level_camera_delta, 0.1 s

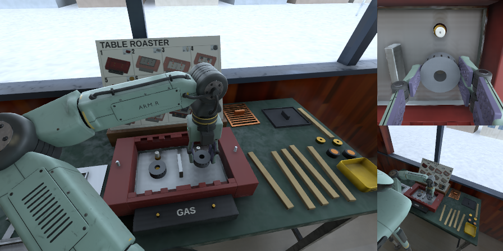R 41 409 330, 1 100 0, 99 -1 15, 52. Base. Camera 478, 0 65 76, 100 0 0

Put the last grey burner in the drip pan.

R500505500500499500488 B500500500
